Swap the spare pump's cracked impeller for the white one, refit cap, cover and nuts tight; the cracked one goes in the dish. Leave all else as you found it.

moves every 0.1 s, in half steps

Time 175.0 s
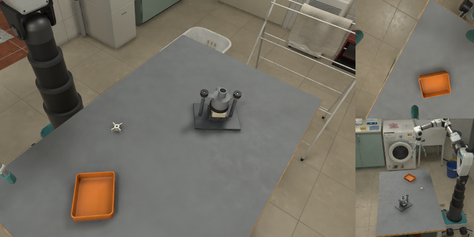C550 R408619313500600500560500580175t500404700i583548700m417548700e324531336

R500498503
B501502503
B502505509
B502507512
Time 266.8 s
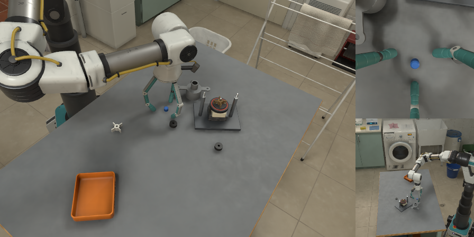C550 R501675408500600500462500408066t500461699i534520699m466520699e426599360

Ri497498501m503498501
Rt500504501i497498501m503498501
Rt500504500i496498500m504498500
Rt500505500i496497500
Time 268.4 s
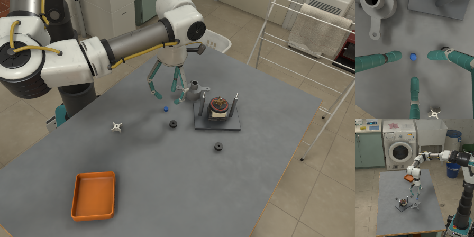C550 R505657407500600500469500405048t500469700i526515699m474515699e431593359

R597404485500472500500
R613424481500472500500
R625444480500472500500
R627466479500472500500
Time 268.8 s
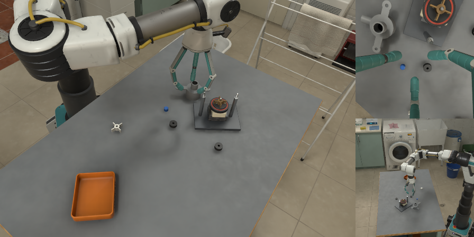C550 R522644404500600500485500401048t500469700i526515699m474515699e446578358

R624486479499472499500
R604506481500476497500
R577522487500484497500
R546528491500490497500
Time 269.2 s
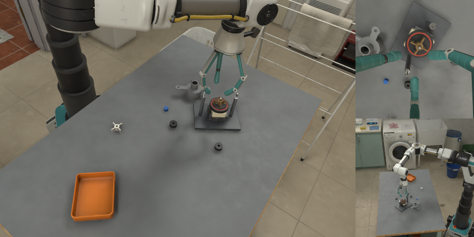C550 R540644401499600500499500400049t500469700i526515699m474515699e461555363

R521520497
R507508499
hold
hold
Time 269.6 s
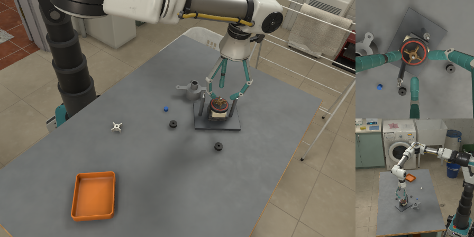C550 R544646400500600500501500400049t500469700i526515699m474515699e464552365

hold
R496518501
R496538501500498500500
R496550501500496500500
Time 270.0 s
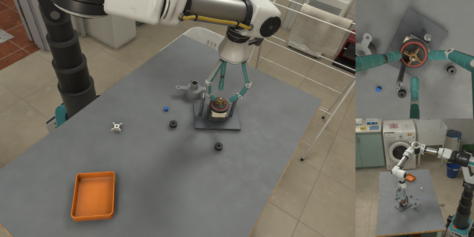C550 R543649401500600500501500400049t500469700i526515699m474515699e465552365

R499546501
R497534500
R496522501
R496512501
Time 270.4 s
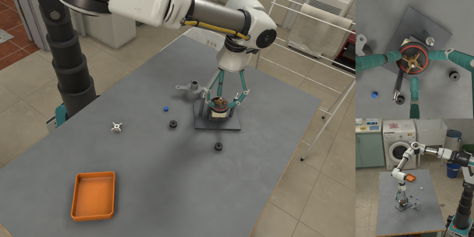C550 R543656401500600500502500400049t500469700i526515699m474515699e467551367

hold
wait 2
Rt500503500i498499500m502499500
Rt500505500i496498500m504498500
Rt500505500
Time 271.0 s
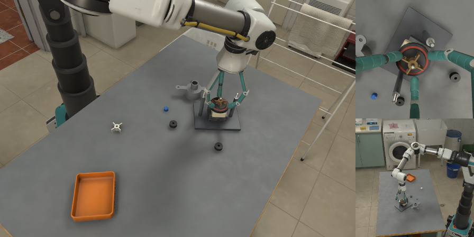C550 R544657401500600500502500400045t500471700i525514699m475514699e467551367

Rt500500499i496498500m504498500
Rt500499500i496497500m504498500
Ri496497500m504498500
Ri496497500m504498500
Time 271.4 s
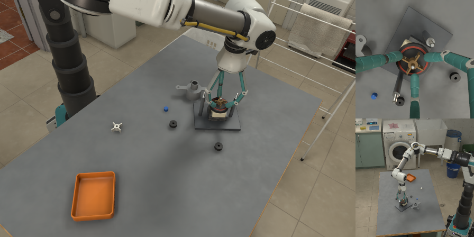C550 R544657401500600500502500400037t500471700i520511699m480512699e467551367

Ri496498500m504498500
Ri496498500m504498500
Ri496498500m504498500
Ri496498500m503498500
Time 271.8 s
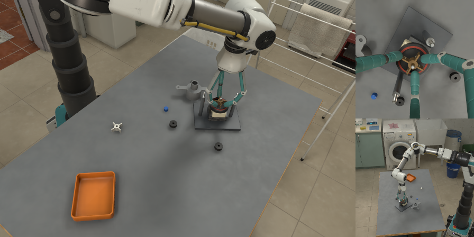C550 R544657401500600500502500400030t500471700i515509699m485509699e467551367

Ri496498500m503498500
Ri496498500m503498500
Ri496498500m503498500
Ri496498500m503498500
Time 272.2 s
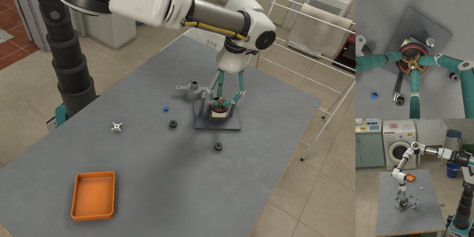C550 R544657401500600500502500400024t500471700i510506699m489507699e467551367

Ri496498500m503498500
Ri500499500m503498501
Ri501500500m504498500
Rt500506499i494496498m505497498
Rt500513496i484491493m514492493
Rt500518495i478487490m520488490
Rt500514496i483489492m515490492
R496496501i485489493m514490493
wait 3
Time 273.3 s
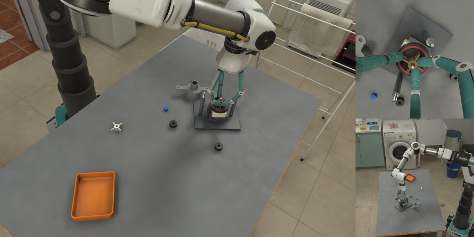C550 R544657401500600500502500400017t500473699i507505699m493506699e467551367

R496496501499502499500
R496494501499508499500
R494492500500516500500
R494490500500526500500i485489493m513489494e497510497
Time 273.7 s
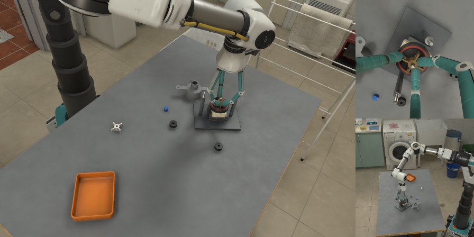C550 R543657400500600500497500400017t500472699i507505699m493505699e467551366

R494488500500532500500
R494484500500540500500t500516496i482487492m515488493
R496482501500544500500t500514497i485489493m513490494
R496482501500550500500
